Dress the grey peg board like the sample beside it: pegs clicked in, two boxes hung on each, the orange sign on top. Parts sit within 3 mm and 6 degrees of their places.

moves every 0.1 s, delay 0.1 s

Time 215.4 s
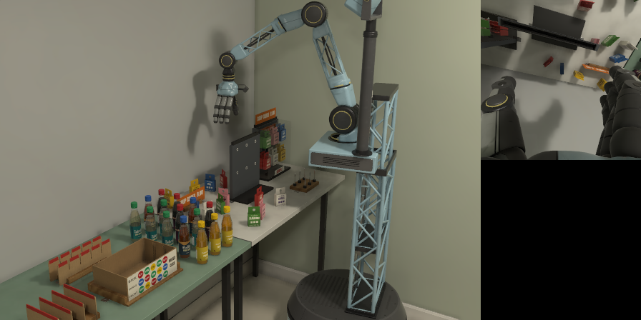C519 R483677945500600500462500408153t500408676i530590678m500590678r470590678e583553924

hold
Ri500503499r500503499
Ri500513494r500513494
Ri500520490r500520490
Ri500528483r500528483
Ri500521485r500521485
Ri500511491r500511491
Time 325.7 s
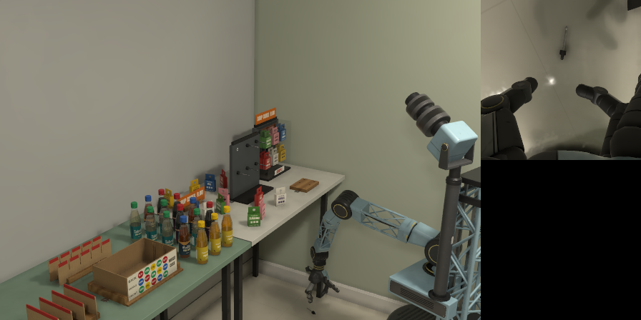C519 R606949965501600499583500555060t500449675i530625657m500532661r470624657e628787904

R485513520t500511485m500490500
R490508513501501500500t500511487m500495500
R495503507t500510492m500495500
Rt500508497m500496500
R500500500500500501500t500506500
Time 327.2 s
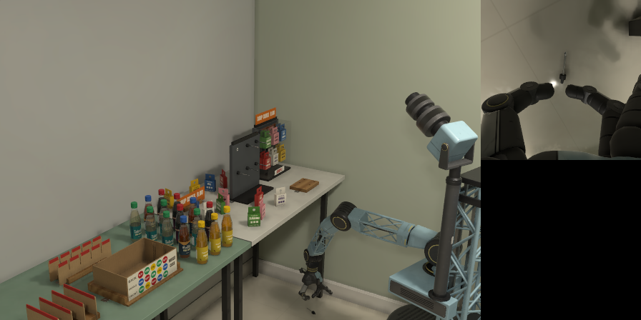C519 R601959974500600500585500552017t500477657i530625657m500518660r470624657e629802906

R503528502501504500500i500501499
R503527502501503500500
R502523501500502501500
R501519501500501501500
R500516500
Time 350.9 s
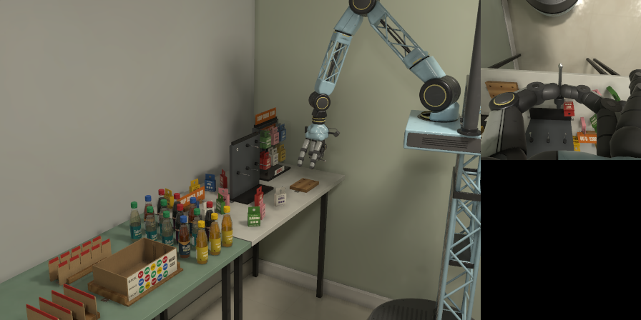C519 R581714880500600500446500416000t500486658i530616664m500508660r470616664e621538883

B564500500
B567500500
B566500500
B563500499
B558500499
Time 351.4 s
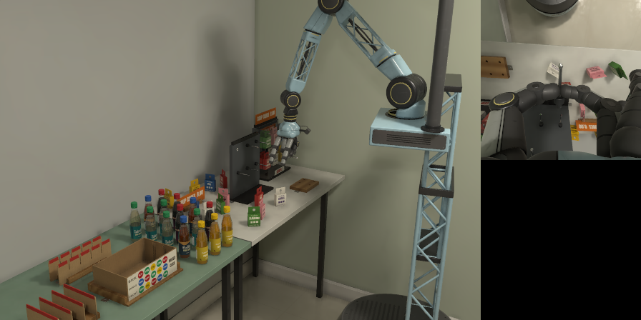C519 R548714892500600500446500416000t500486658i530616664m500508660r470616664e589538895

B551500500
B541500500
B530500500
B518500500
hold
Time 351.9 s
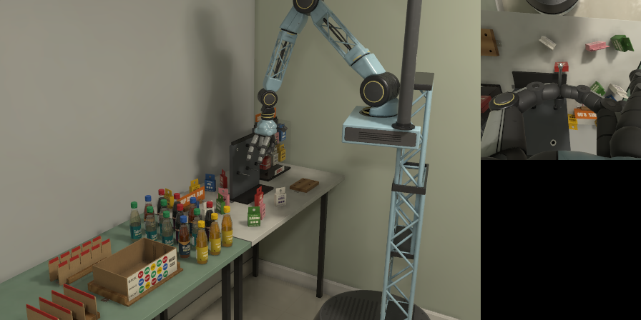C519 R527714900500600500446500416000t500486658i530616664m500508660r470616664e571538901

hold
hold
hold
hold
hold
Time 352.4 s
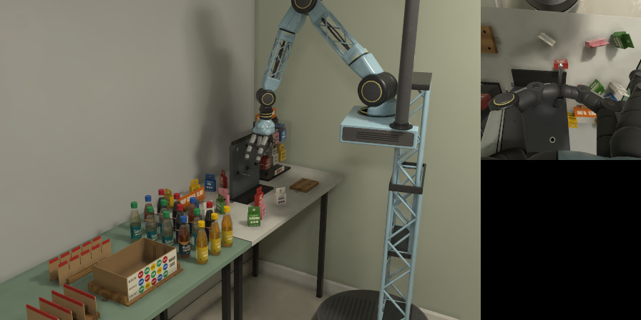C519 R527714900500600500446500416000t500486658i530616664m500508660r470616664e570538901

hold
hold
R495501504
R489501510499500499500
R479503518499501498500m500496498
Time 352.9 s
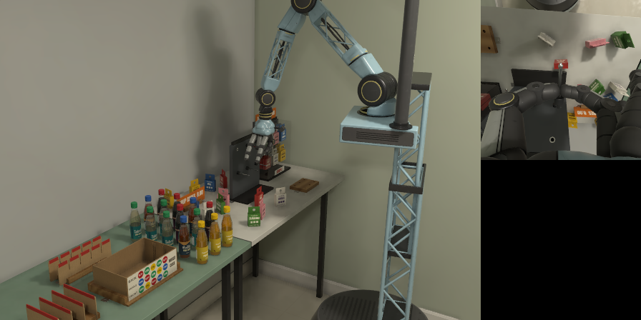C519 R525714901500600500446500416000t500486658i530616664m500508660r470616664e570539903

R472504525499501498500
R469504526499501499500
R469503525499501499500
R472502521
R476502516
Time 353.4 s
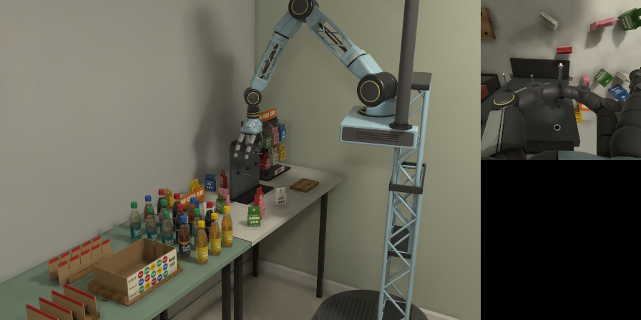C519 R511716913504600498444500417000t500486658i530616664m500508660r470616664e568549914

R483501511
R490500507
hold
R499500501
hold
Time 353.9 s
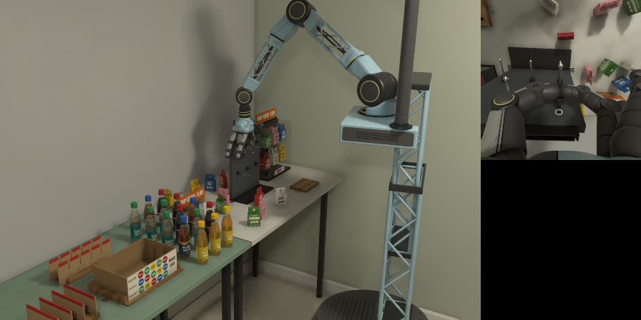C519 R504716918503600498444500417000t500486658i530616664m500508660r470616664e567552916

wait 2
R499500500
R497501501
R496501502
R496501502
R497500502
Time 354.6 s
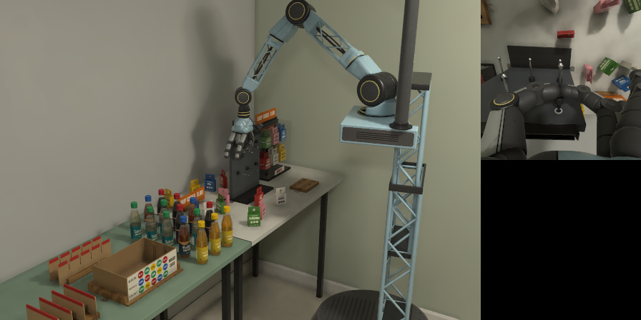C519 R503717919503600498444500417000t500486658i530616664m500508660r470616664e566553916

R497500502
R497500502
R497500502
R497499502
R497499502
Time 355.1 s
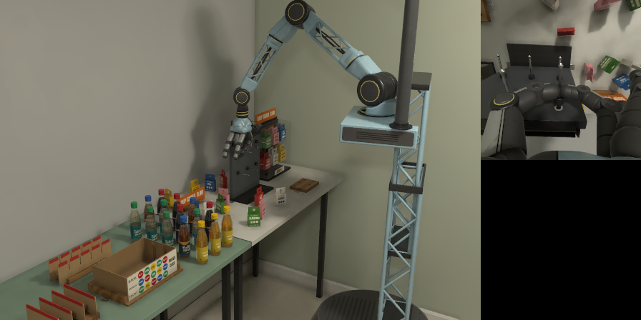C519 R501717920503600498444500417000t500486658i530616664m500508659r470616664e566554917

Rt500503499m500495498r500500501
Rt500504498i500499501m500494497r500498502
Ri500497502
Rt500505497i500497503m500492496
Ri500496503r500497502
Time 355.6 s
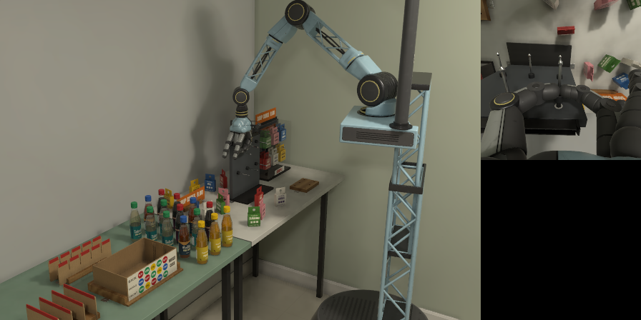C519 R501717920503600498444500417000t500486658i530614666m500507660r470614666e566554917

R500499501500499501500t500506497m500491495r500497502
R500498501500499502500t500507496i500498501m500490494r500496502
R500497500501500502500i500498501m500489494r500496502
R500497500501500502500t500508496i500497502m500488493r500497502
R500498500501500501500i500496502m500487492r500497502
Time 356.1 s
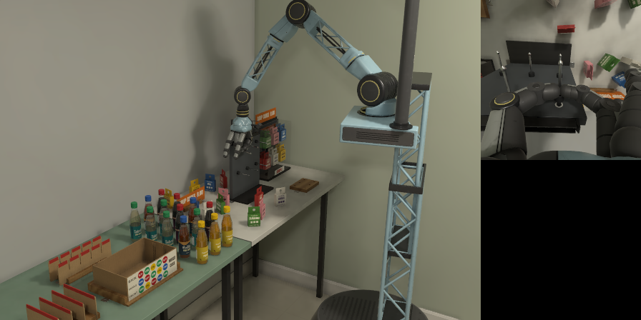C519 R501716920500600499445499416000t500487658i530609668m500507660r470609669e567552916

Rt500509495i500496502r500497502
Ri500496502m500486491r500497502
Rt500510494i500497502m500485490r500497502
Ri500497502m500484490r500496502
R499499501
Rt500511493i500497502m500482488r500496502
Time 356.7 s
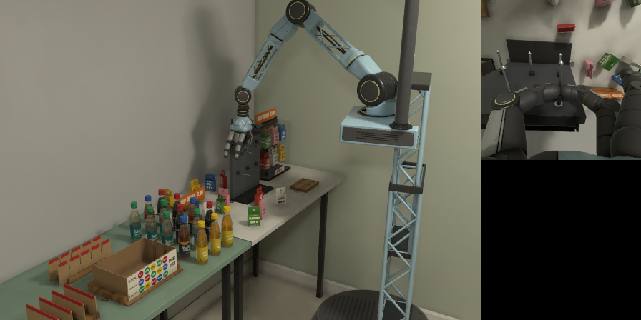C519 R501716920500600500445500416000t500487658i530603672m500508660r470603672e567552916

R498499501i500496502
R498499502t500512492i500496502m500481487r500497502
R497498503i500496502m500480487r500497502
R496499503t500513492i500497501m500479486r500496502
Ri500497501
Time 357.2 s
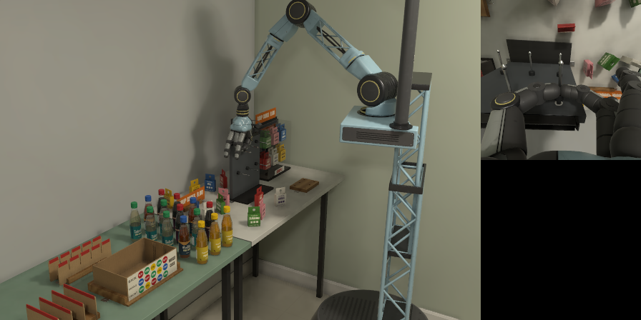C519 R500715920501600499445500416000t500487658i530599675m500508661r470599675e567552916

hold
Ri500498501r500498501
hold
hold
R497499502
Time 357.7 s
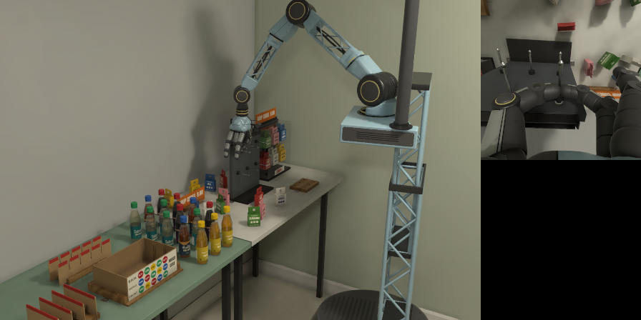C519 R500715921501600499445500416000t500487659i530595676m500508661r470595676e567552916

R496499503
R495499504
R495499504
R494499504
R493499505
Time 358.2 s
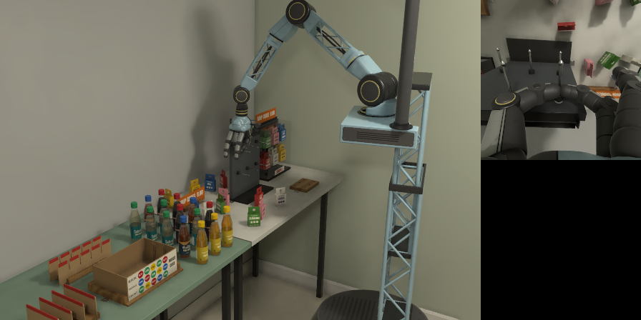C519 R499715921501600499445500416000t500487659i530595676m500507661r470595676e566553916

R493499505
R492499505
R491500506
R493500505
R492499505
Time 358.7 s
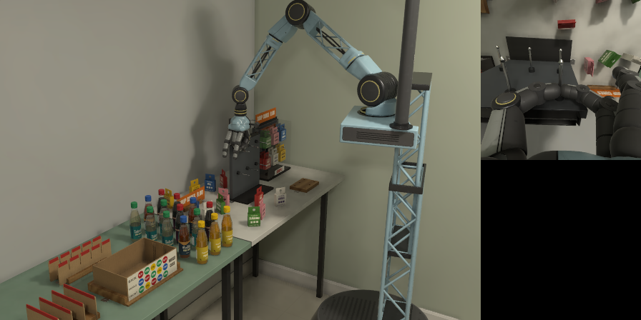C519 R498715922501600499445500416000t500488659i530595676m500507661r470595676e566554917

R491499506
hold
R499501501500500500500
R499500501
hold
hold
